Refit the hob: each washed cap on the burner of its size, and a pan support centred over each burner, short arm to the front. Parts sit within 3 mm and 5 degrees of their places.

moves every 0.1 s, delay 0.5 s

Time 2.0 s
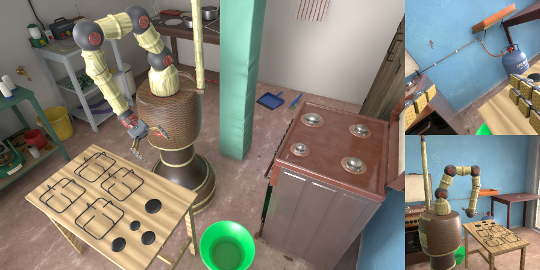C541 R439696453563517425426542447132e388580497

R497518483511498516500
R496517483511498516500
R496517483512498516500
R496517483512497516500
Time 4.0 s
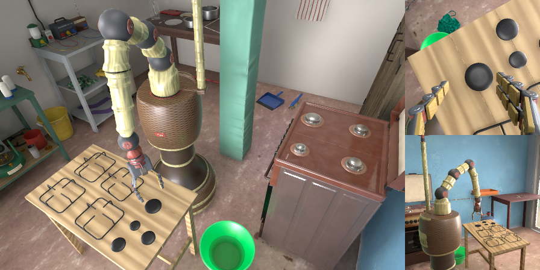C541 R432730419516597483417504444092e426563468

R497509499506497506500
R497505500504499505500
hold
hold
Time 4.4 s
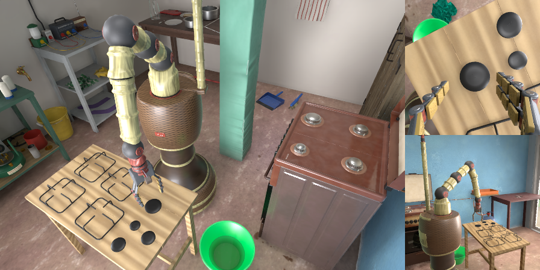C541 R432735417506600493420501440092e432568461

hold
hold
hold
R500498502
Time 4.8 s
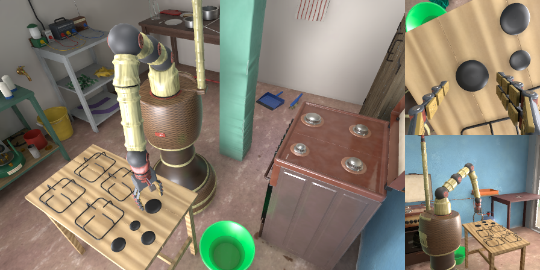C541 R431738416500600500421500438092e434572459

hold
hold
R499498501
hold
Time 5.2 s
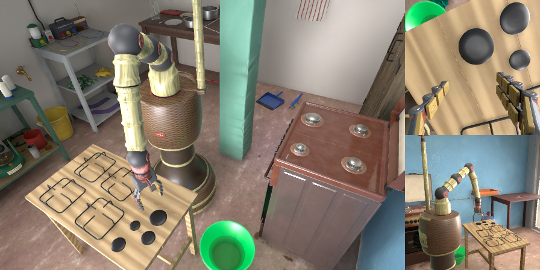C541 R431738416499600500421499438092e435572459

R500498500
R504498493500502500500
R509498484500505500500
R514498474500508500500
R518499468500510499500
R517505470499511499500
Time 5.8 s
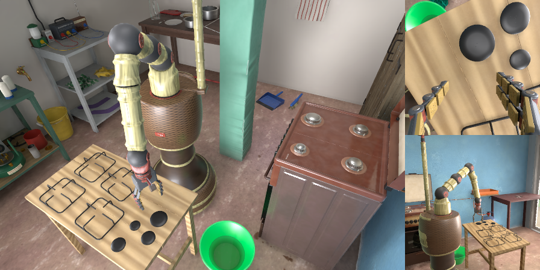C541 R431738416499600500421499438092e435572459

R513514477499510500500
R507520487499506500500
R502521495
R499516500
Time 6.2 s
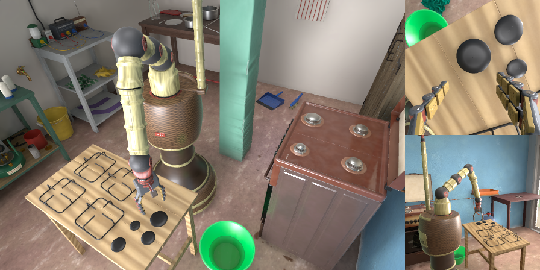C541 R436738408499600500416500445092e437574457

R499510502
R500504501
hold
hold
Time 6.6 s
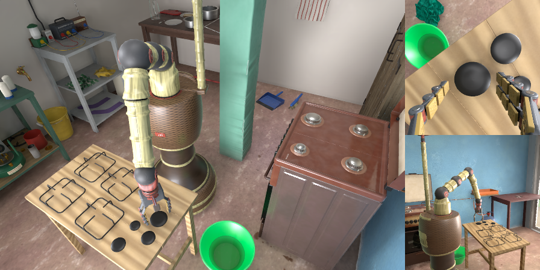C541 R441745399500600500411500455092e441582453

R499498502500500500482
hold
hold
hold
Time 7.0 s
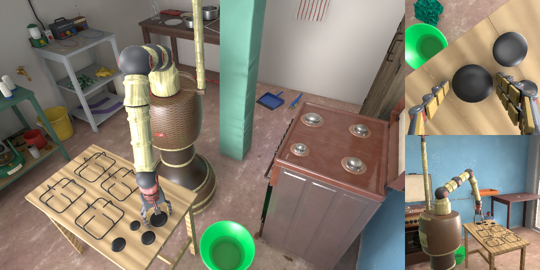C541 R441749399500600499411500455092e441587451

hold
hold
hold
hold
hold
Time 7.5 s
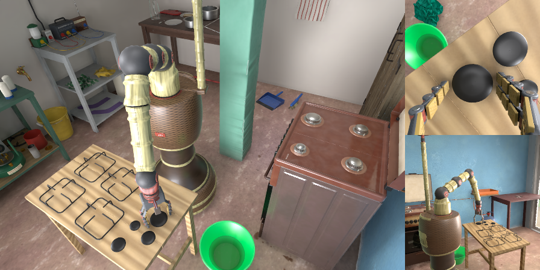C541 R440749399500600499411500455092e441587451

hold
R499488501499499499500
R500476501498499499500
R503460502496497498500
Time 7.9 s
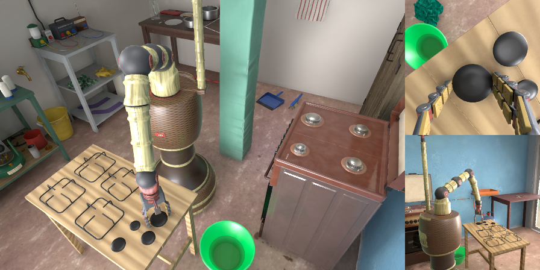C541 R441749399500600499411500455079e441587451

R509453507495495497500
R522456515493493495500
R534466523492491494500
R536476524492490494500
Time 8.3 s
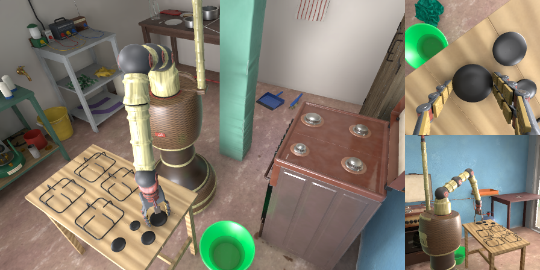C541 R440747399501600498411500454079e441586451

R532481521494491494500
R528483519495492494500
R528483519495491494500
R529482521494490494500
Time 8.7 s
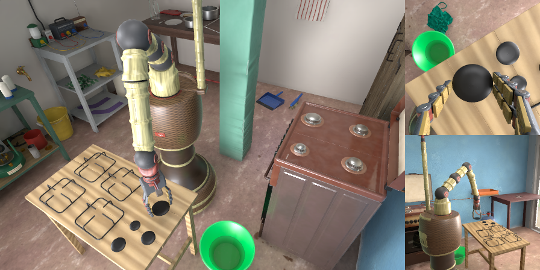C541 R447730403506599490415499448079e442570460

R531481522494490493500
R536479526494489493500
R541477529494486492500
R545475531495485493500
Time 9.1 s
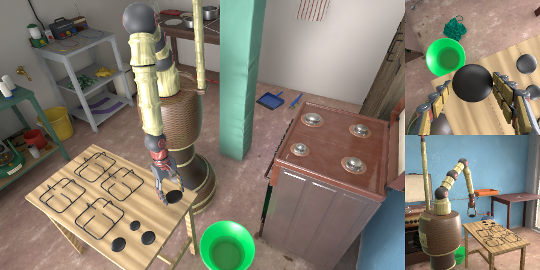C541 R460722412514597481422500437079e447559468

R545474531496484494500
R545475531497484494500
R544475532497484492500
R544474532497484491500
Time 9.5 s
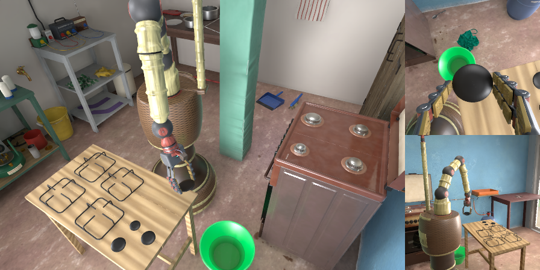C541 R475714421526593476433500426079e451553478

R544474532497483490500
R545474532498483490500
R545474531498484489500
R542475529499485490500
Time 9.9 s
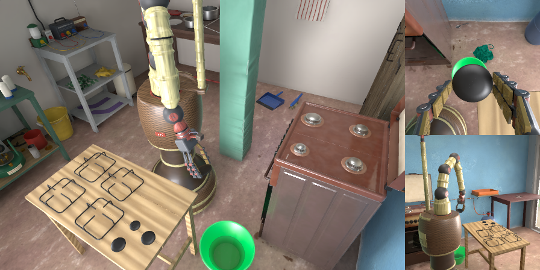C541 R494704433539589477451499413079e457547490

R537478527499486491500
R528482521500489493500
R519487514500492494500
R509492508
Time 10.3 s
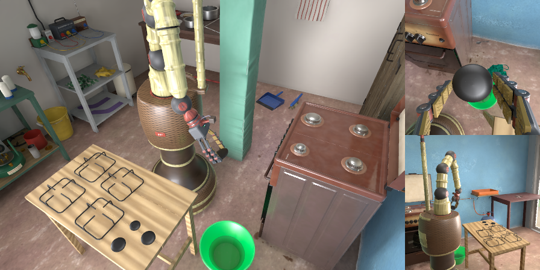C541 R513694446554582484472499404079e460542500

hold
R500498502
R500498501500499500500
hold
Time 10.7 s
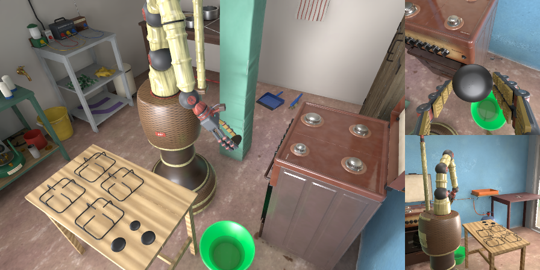C541 R528686456565576493489500401079e463540505

hold
hold
B501503506
B504509516
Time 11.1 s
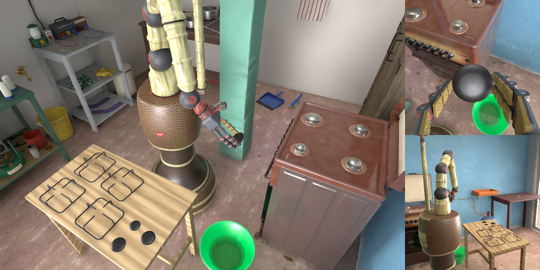C541 R529685457567574494492500400079e464540505

B507516529
R501500500 B509522541
B511528553
B514534562
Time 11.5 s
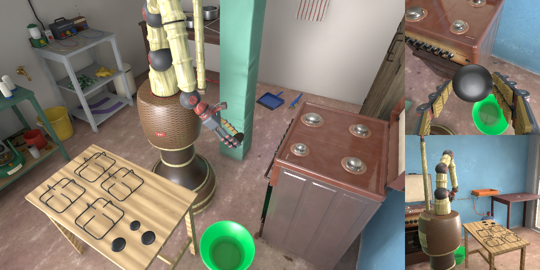C541 R529685457567574495493500400079e464540505

B515538569
B516541575
B516543579
B516544580
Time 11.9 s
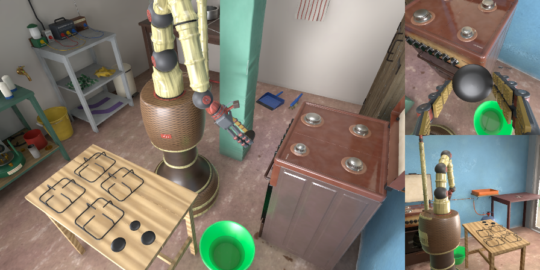C541 R545685460567574501502500400079e474540502

B516543578
B516541575
B515538570
B513534563
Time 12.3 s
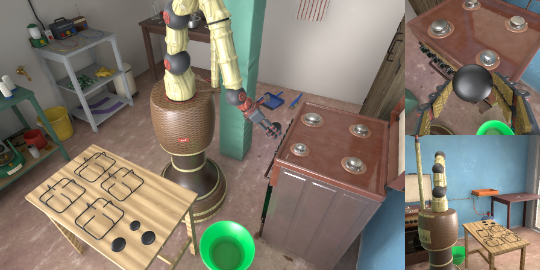C541 R579685474565574515522500403079e498540500

B511529553
B509523543
B507517531
B505510518
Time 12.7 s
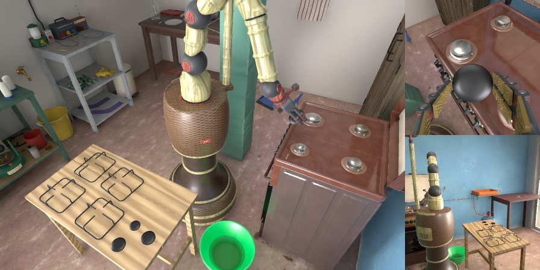C541 R611685496560575529544500410079e527540504

hold
hold
hold
hold
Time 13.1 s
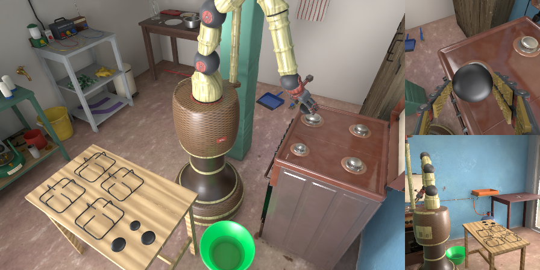C541 R629685515555575538557500418079e546540511

hold
R501498500498500503500
R502497498495500507500
R503496497492500510500
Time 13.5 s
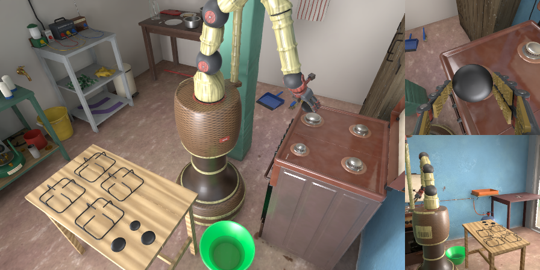C541 R631685517555574539558500419079e550540512

R504496497491500512500
R505495496490500514500
R506495496489501514500
R506496496489501514500
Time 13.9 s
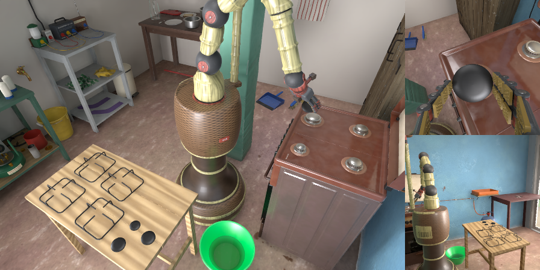C541 R632685516552577537558500419079e550540512

R505497496489500514500
R504498496489500515500
R503500496489500515500
R501502497490500513500
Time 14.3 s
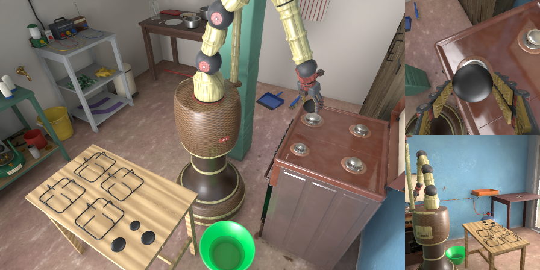C541 R634684515537589527558501418079e552535517

R499502498491500511500
R498501498493501508500
R498500499495500506500
R498500500498500503500
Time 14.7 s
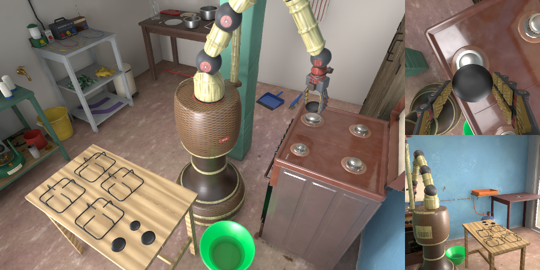C541 R637684514517598512557501418079e558535521

hold
hold
hold
R504506507
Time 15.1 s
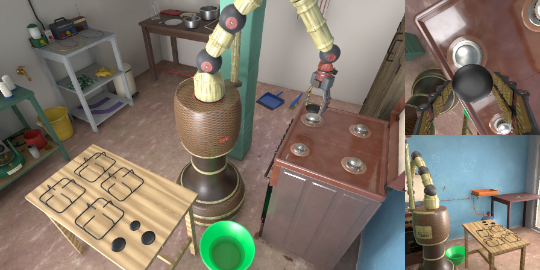C541 R637685513502600501556500417079e564538525

R510516514
R515526521
R516529523500500499500
R511528518
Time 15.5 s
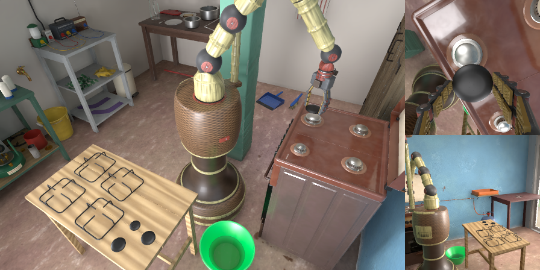C541 R637686513500600500557500418079e566539525

R506524510
R501517504
R499510501
R499504501
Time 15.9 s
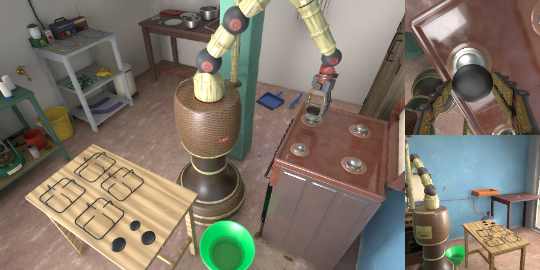C541 R642694519499600500557500418079e572543527

hold
hold
hold
R499498500500500500512
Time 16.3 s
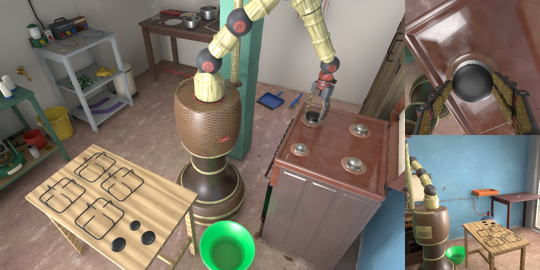C541 R645704523500600500557500418079e580550529

hold
hold
hold
hold
hold
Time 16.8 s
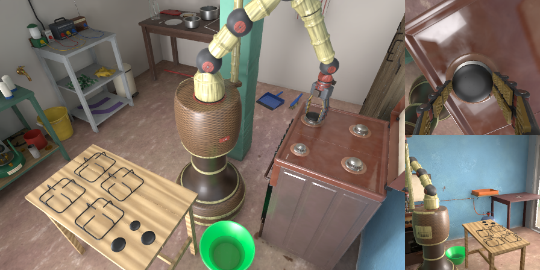C541 R645705523501600500557500418079e581551529

R498497500
R498490500
R498481500500500499500
R499473500501501498500
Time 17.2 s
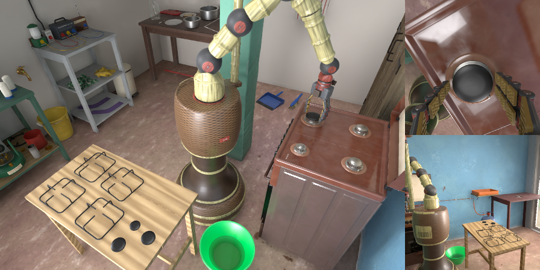C541 R645705523500600500557500418091e581551529

R497471499501501498500
R495476496501501498500
R494484495501501499500
R496492497501501499500
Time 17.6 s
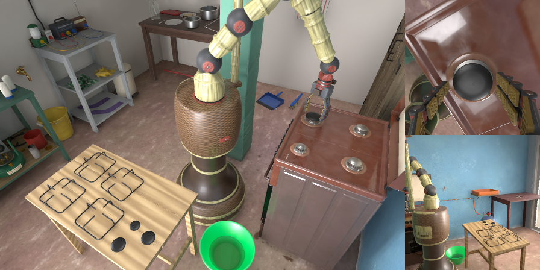C541 R645703523501600500557500418091e580551529

hold
hold
R490497491502502498469
R479495480503504495500
